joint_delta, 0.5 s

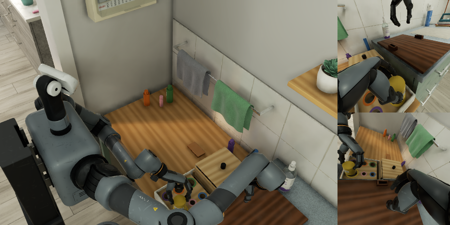R joints 52 92 -50 91 121 -73 -45, 533 -421 256, -19 -8 -98, 53 83 -17, 30, tips 17 23 124, 26 70 125, 6 70 125, -15 70 121. L joints 35 11 -76 108 4 -66 90, 374 -242 124, -14 -48 -87, -96 30 -1, 44, tips 17 -11 123, 26 -71 125, 6 -71 125, -14 -43 56. Torso joints 663. Base. Camera -88 -843 1354, 40 59 -70, 83 -56 0

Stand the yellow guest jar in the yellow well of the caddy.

R500500500501500500500499t500500500i500500500m500500500r500500500 L497504501490499514498485t502481497i499510498m500508498r500500500 B500500500
